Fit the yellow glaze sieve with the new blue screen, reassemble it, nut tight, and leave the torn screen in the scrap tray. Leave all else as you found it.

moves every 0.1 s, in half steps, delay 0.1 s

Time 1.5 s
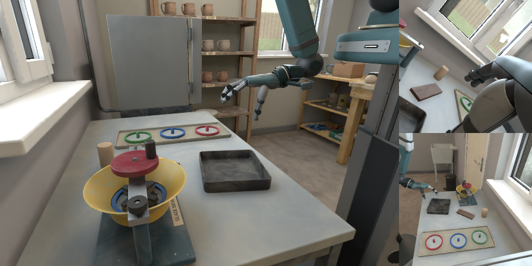C522 R533544415452588497412452503096t515488623i523605624m506606625e554428419

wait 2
Ri501500500
Ri502500500m501500500
Rm502500500
Rm502500500
hold
Ri501500500
hold
Rt500501500i500499500m500499500
R495494495500498498500t500511501i500485501m500488500
R485488489501496496500t500513501i500485501
R473480482501494494500t500514501i500488500m500488500
R462472472500492490500t500513500i500489500m500488500
R450464463501490485500t500513500i500488500m500488500
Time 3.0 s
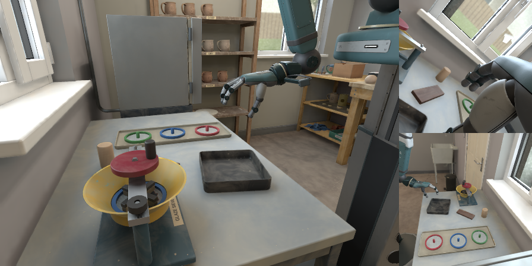C522 R530541412455589496411455501076t515501624i524590625m506594625e557422417

R439460453503488485500t500512500i500488500m500488500
R431458445502486483500t500511500i500488500m500488500
R425458438504486483500t500510500i500495500m500488500
R423458434504486483500t500503500i500495500m500495500
R423460434504486483500t500502500m500496500
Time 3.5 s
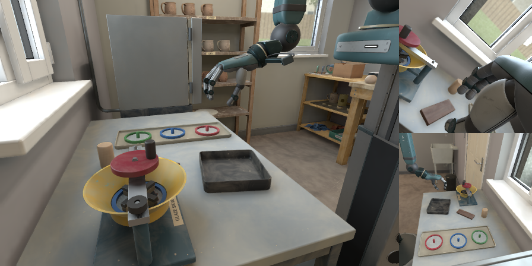C522 R514531399469595494406468489039t515519625i524573625m506575625e571404411

R424460434503488485500t500503499m500497499
R426460431503488485500t501516496i499492498m500491497
R426462431503488487500t500506499i500497499m500497499
R427462429503488487500t500498501i500502500m500502501
R429462427503490487500t499493502
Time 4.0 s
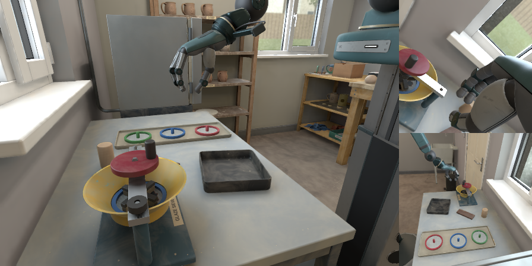C522 R494521381483598495404482477021t516530622i523566624m506566624e576400405

R433462426503490489500
R437466427503490489500
R441468428503490489500t500499500
R449472434504492491500
R460478446502492493500
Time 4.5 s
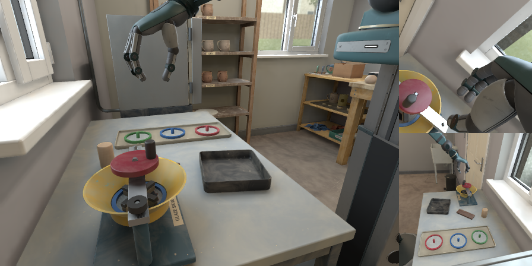C522 R477511362495600498405495468032t515524624i523570625m506570625e571406398

R471484458501494496500
R480490470501496498500
R489494482
R496498491
R501500498500500500500
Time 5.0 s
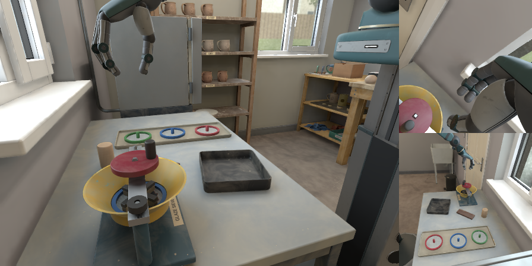C522 R470507351500600500407500463032t515523624i523570625m506570625e568412394

R502500500
hold
R500504500
R500516500e500518500
R500534502e500536500
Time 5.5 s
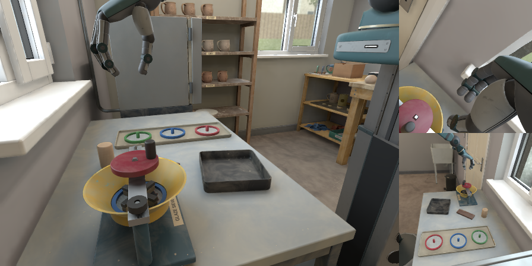C522 R470508351500600500407500463032t515523624i523570625m506570625e567413394

R500548502e500546500
R500554500e498548499
R500550500e498546499
R500544500e500544500
R500540500e500542500
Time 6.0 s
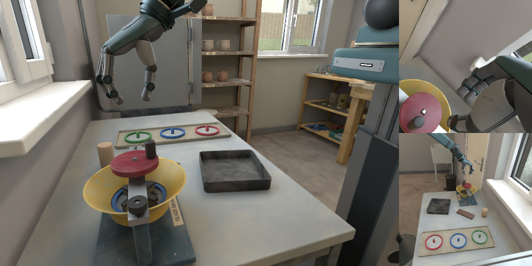C522 R470521351500600500407500463032t515523624i523570625m506570625e567424394

R500540500e500542500
R500536500e502540500
R500526500e504532501
hold
hold
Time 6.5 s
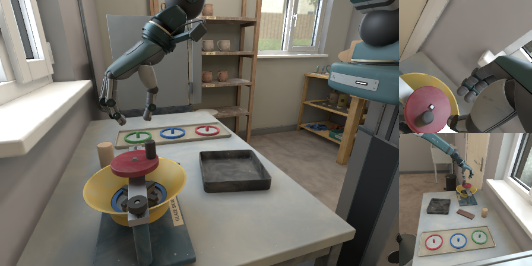C522 R470530351500600500407500463032t515523624i523570625m506570625e567435394

hold
hold
hold
R510506498
R519510493500498500500
R526518488500496500500
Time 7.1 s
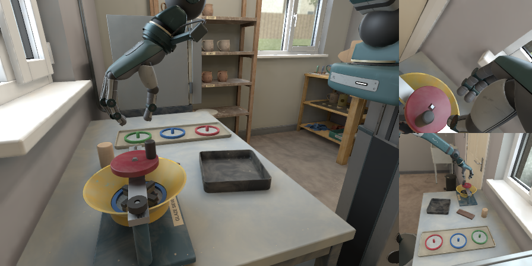C522 R471530351500600500407500463032t515523624i523570625m506570625e568435394

R530528487500496500500
R524542490
R515550494500498498500
R507548496
R501542498
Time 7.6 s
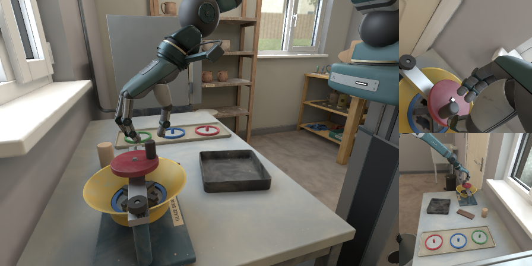C522 R477539348500600500408500461032t515523624i523570625m506570625e568436392

R500530500
R500520500
R500510500
hold
hold
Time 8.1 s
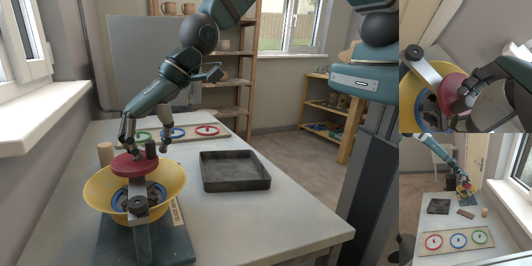C522 R477546348500600500408500461032t515523624i523570625m506570625e566439391

hold
Rt500505500i500496500m500495500
hold
Ri500496500m500495500
Rt500504500i500496500m500495500
Rt500504500i500496500m500495500
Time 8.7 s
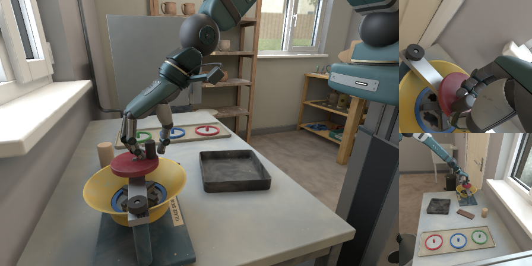C522 R477547348501600500408500461022t515528624i523566625m506565625e566439391

Rt500504500i500496500m500495500
Rt500504500i500496500m500495500
Rt500499500i500496500m501500500
Rt500501500i500501500m500499499
Rt501509498i500498499m500496498
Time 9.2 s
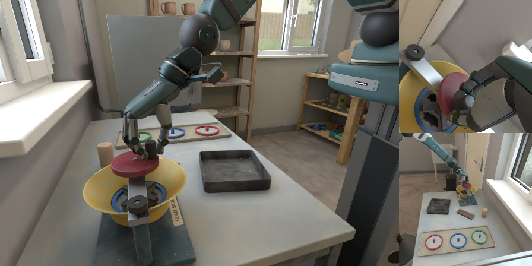C522 R477546348500600500408500461016t515530625i524561625m507561626e566439391

Rt501516495i499495498m499492497
Rt502517494i499493497m499491496
R500494500t501516494i499492497m500491496
R500486500t501513496i499494498m500492497
R500476502t501512496
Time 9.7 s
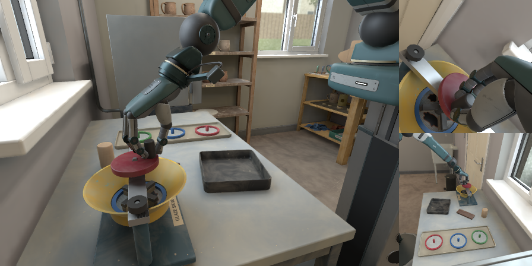C522 R477546348501600500408501461012t516533624i524561625m506560625e566439391

R499462502
R499456506
R503456514500502500500t500514496i499493498m500491496
R507466531500504500500t501516495i498491498
R513482553500508502500t501517494i498490497m499490495
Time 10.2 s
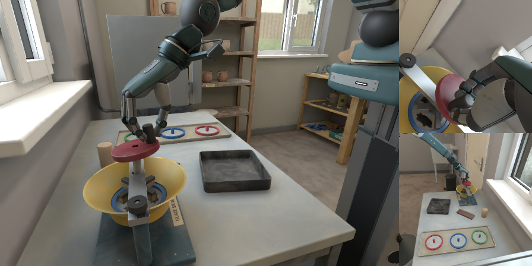C522 R477536350501600500408500461012t516534624i524562625m507559625e569434392

R517500572499510502500m499491496
R521514586500514500500i498488496m499494497
R521524596500516500500
R522530602500516502500
R523534604500516502500
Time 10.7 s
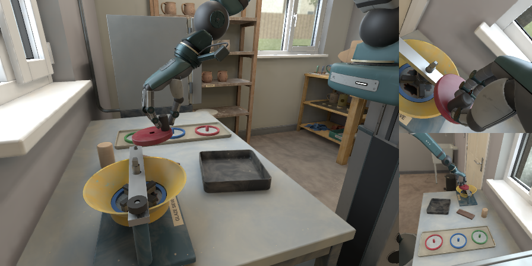C522 R482539371499600499404499472010t515535623i524563626m505557624e572427401

R522538602500516500500
R522542600500518500500
R522544600500518500500
R522548600500518502500
R521550598500518502500
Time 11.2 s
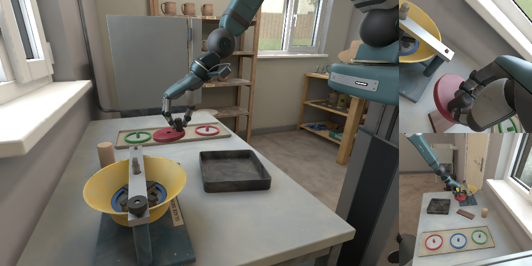C522 R488550397498600499401498488010t515535623i524563626m505556624e570427410

R520554594500518500500i497487495m501496498
R520558592500518500500
R519564588500516502500
R517566578502514501500
R513564563500512500500
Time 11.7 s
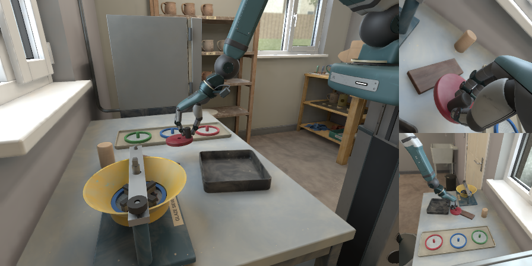C522 R493566421497600500400497505010t515535624i524563625m506556624e563434421

R509556545500510500500
R507550531
R504542518500502502500
R502532508
R501524504500500500500
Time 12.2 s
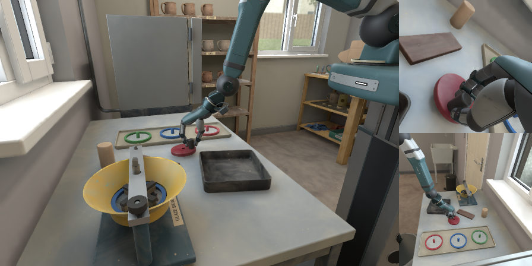C522 R495580430497600500401497511010t515535624i524563625m506556624e557445427

R500514502m500496499
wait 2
Rt501509497i499494498m500499499
R502506500t500501500i500500501m500500499
R502504500t500498500i500502500m500502500
R502502500t500496500i500504500m500504501
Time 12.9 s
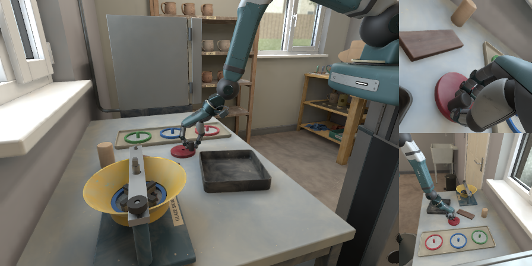C522 R495581430496600500401496511011t515533624i524563625m506556623e556447427

R500492500t500489500i500510499m500514501
R500478500t500487500i500513499m500517501
R500460500t500491500i500507500m500512501
R499446496
R498440484498498500500i500499501
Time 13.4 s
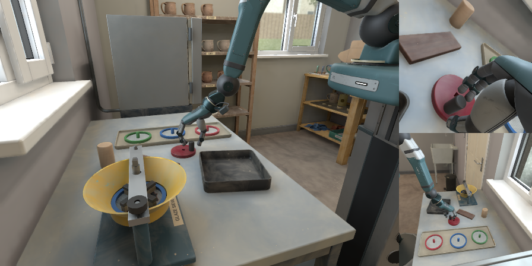C522 R495577430497600500401497511038t515521624i524576625m506573625e558444427

R494436466m500501500
R490438443494494499500i500499500
R488442423494494499500
R484450409492492502500
R483456403492492502500
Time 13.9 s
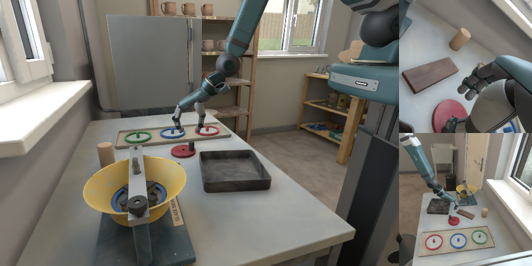C522 R493561419496600497400497507040t515519624i524574625m506574625e565432421

R484460399492492500500
R483464397490492500500
R483468395490492500500
R481470394490492500500
R483474393489492498500
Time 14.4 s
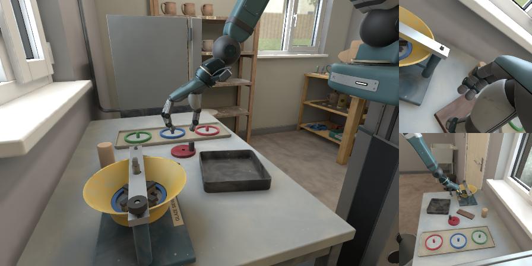C522 R489550392496599488400496500040t515519624i524574625m506574625e569428410

R483476393491492498500
R483476393489494498500
R483478393490494500500
R483482393490494500500
R484484391489494498500
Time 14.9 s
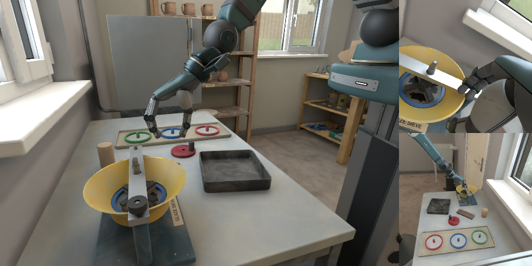C522 R484544364499598480400497494040t515519624i524574625m506574625e570429399

R482484391489496497500
R483488393491496496500
R483492397491496498500
R485494405491498498500
R487498419491498498500
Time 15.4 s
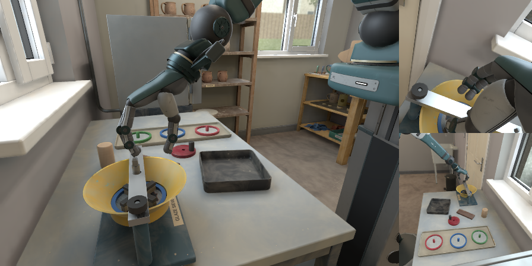C522 R480540335502596472401499490040t515519624i524574625m506574625e569437388

R490504434494498499500
R493510454496500499500
R495514472496500499500
hold
hold
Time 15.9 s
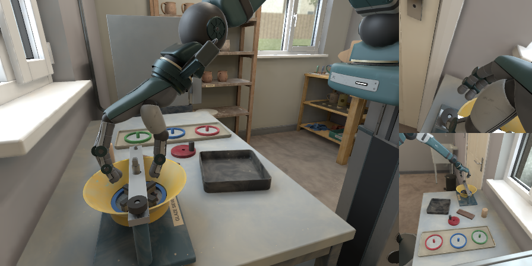C522 R477542319504594467401501489040t515519624i524574625m506574625e567445381

R502498500
hold
R500502500
R500510500
R500518500
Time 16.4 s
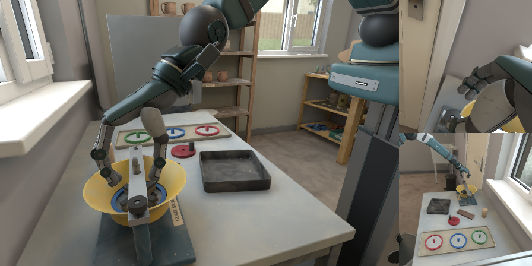C522 R477542319504594467401500489040t515519624i524574625m506574625e567445381

R500528500
R500536500
R500538500
R500532500
R500524502
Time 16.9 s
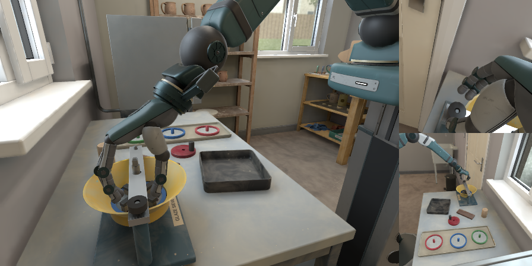C522 R477550319504594467401501489040t515519624i524574625m506574625e565450379

R500516502
R500510502
hold
hold
hold
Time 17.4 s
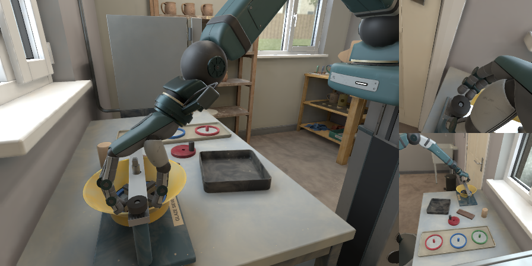C522 R477554319504594467401500489040t515519624i524574625m506574625e564452379

Rt500504500i500495500m500496500
hold
Ri500495500m500496500
Rt500503500i500495500m500496500
Ri500495500m500496500
Rt500503500i500495500m500496500
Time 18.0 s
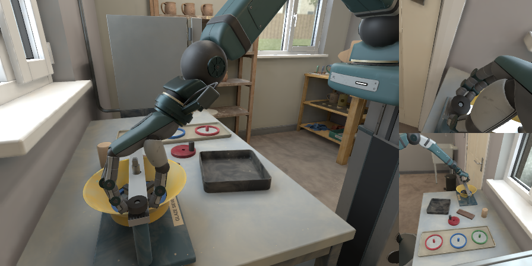C522 R477554319504594467401500489029t515524624i524567625m506569625e564452379

Rt500503501i500500499m500496501
R500500500t500503500i500501499m500501500
Rt500499500i500498500m500499500
Rt501512497i499491499m500493497
Rt502525491i498485496m499486494
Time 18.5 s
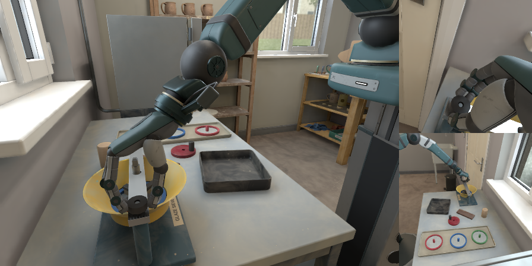C522 R477554319504594467401500489025t515526624i524566625m506567625e564452379

Rt503534486i497482493m499483492
R502498500507494502500t503530488i497485494m499485493
R500498498515482503500t502524492i498488496m500487495
R500498498521474503500t503526490i498486495m500486494
R500498498524472505500
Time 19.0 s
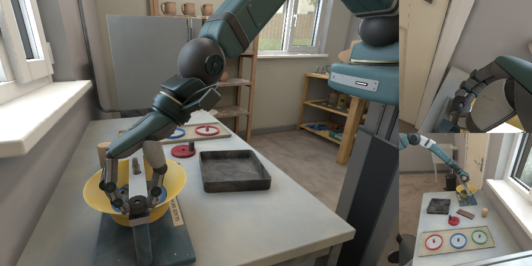C522 R477554318505596474402500480021t516529624i524563625m506565625e564453379

R501498496522470507500t502523492i498488496m499488495
R501498496520470507500t502525491i497487496m499487495
R501498498520470507500
R501498498519470510500
R501500498519470510500
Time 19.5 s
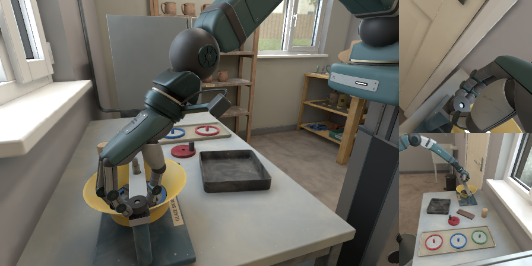C522 R477554318503600495411500454021t516529624i524563625m506565626e564455377

R501500498517470512500t502522493i498489497m499488495
R500500500514476509500
R500500500507488504500
hold
hold
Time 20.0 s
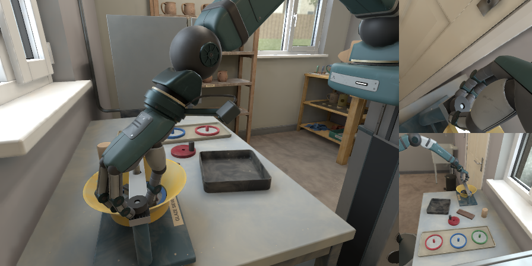C522 R477554318495600506422500438021t516528624i524563625m506565625e564456376

R499500502
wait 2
R497500505
hold
Rt501524491i498488496m500488494
Rt501527489i498486495m500486493
Rt502530487i498485494m500485492
Rt500516496i499492498m500492497
Rt500500501i499500500m499500500
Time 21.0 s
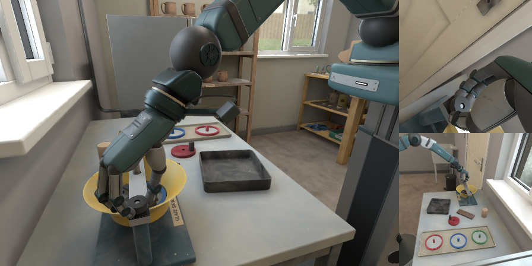C522 R477554318495600506421500438020t516529624i524563625m506565625e564455376

Rt500498500i499503500m499502500
Rt500496500i499504500m500504500
Rt500495499i500506500m500506499
Ri500506500m501504500
Rt499498500
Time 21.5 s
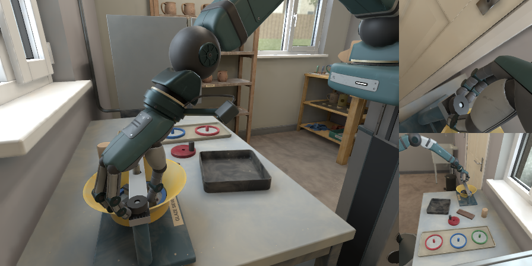C522 R477554319495600506421500438032t516523624i524569625m506570625e564456376

Ri500501500
R503500489495504497500
R507500470490514492500t500501500
R494500485488518493500
R470500536493518496500
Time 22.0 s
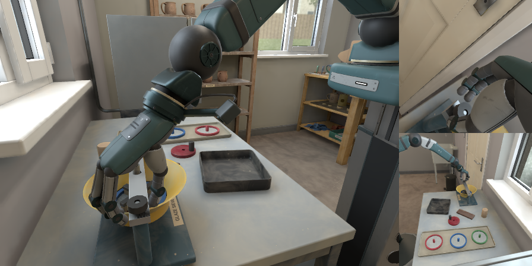C522 R478554315499600502418500443034t515522624i524571625m506571625e564457375

R470498563498514499500
R493498549t498503500
R525500502500498500500
R547500448500488500500
R536500434500488500500
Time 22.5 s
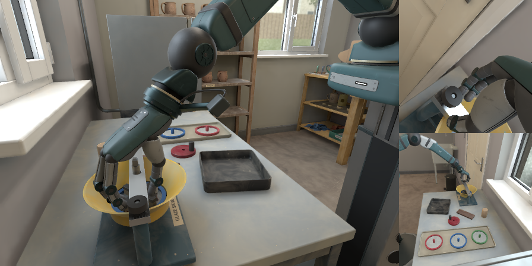C522 R477553321500600500414500448034t515523624i524573625m506571625e563454379

R504502458
R474500502500502500500
R456498550500510500500
R466500564500510500500
R493498547500506500500
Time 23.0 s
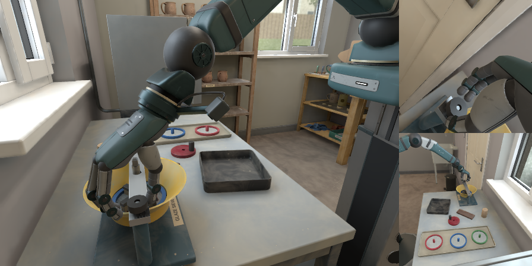C522 R474554320500600500414500449035t516521625i524571625m506571626e563457377

R525500502500498500500
R547498448500490500500
R536500434500488500500
R504502456
R473500500500502500500
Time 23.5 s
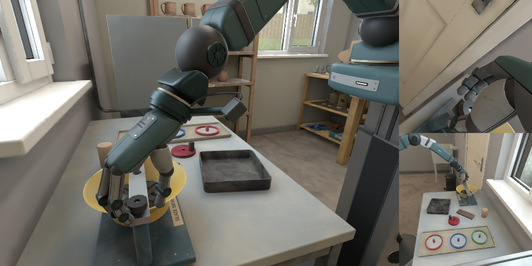C522 R480554314500600500417500445034t515523624i524571625m506572626e565454375

R456498550500510500500
R466498566500512500500
R495498547
R525500500500498502500
R545500448500490502500
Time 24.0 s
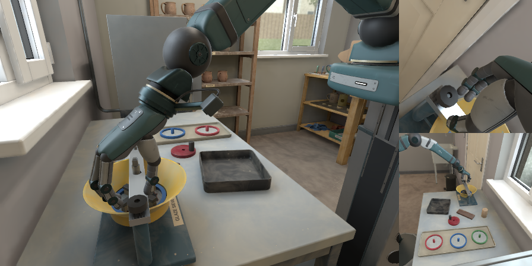C522 R475554324500600500414500450034t515522624i524571625m506571626e562455379

R536500434500488500500
R506502457
R474500502500502500500
R456498550500510500500
R466498564500512500500
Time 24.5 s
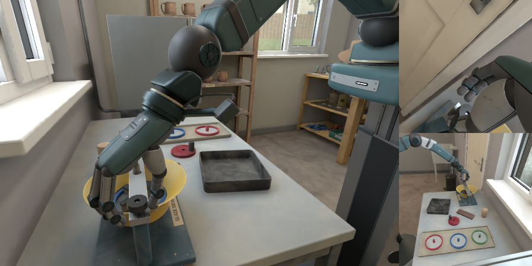C522 R477554316500600500416500446034t516522625i524571625m506571626e564457375

R493498547
R525500502500498500500
R548498450500490500500
R536500434500488500500
R504502456
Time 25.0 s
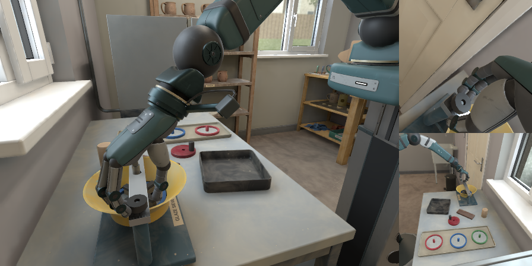C522 R480553317500600500416500446035t515523624i524572625m506573626e564454377

R473500500500502500500
R456498550500510500500
R466498566500512500500
R495498547
R525500500500498500500
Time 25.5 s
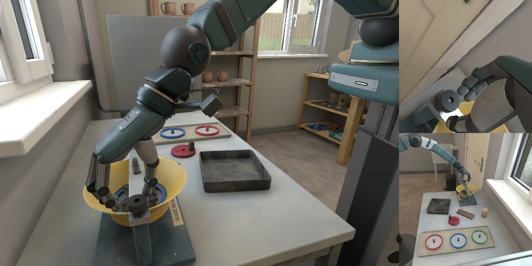C522 R474553323500600500414500450034t515522624i524571625m506571626e562456378

R545500448500490500500
R536500434500488500500
R506500455
R474500502500502500500
R454500550500510500500
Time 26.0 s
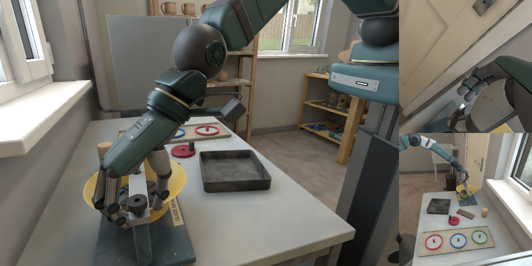C522 R479553313500600500417500445034t515523624i524571625m506571626e565456375

R466498564498512500500
R495498547
R525500502500498500500
R546498450500488500500
R536500434500488500500
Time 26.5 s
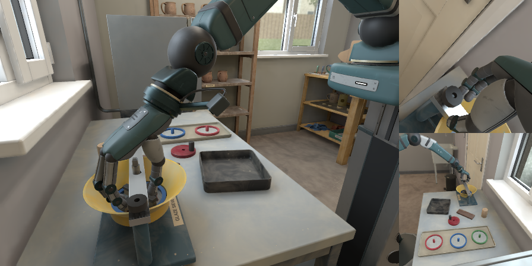C522 R477553321500600500414500448034t515523624i524572625m506571626e563454379

R506502455
R473500500500502500500
R454498550500510500500
R466498566500512500500
R495498547
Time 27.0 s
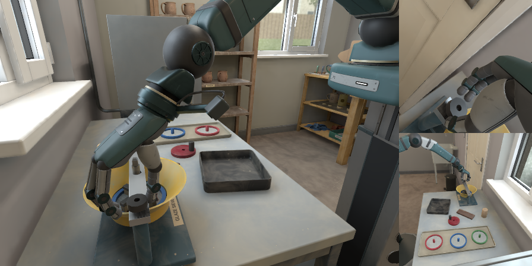C522 R474553320500600500414500449035t516521625i524571625m506571626e563457377

R525500500500498500500
R546500450500490500500
R533500447500490500500
R497500488500498500500
R478498518500504500500
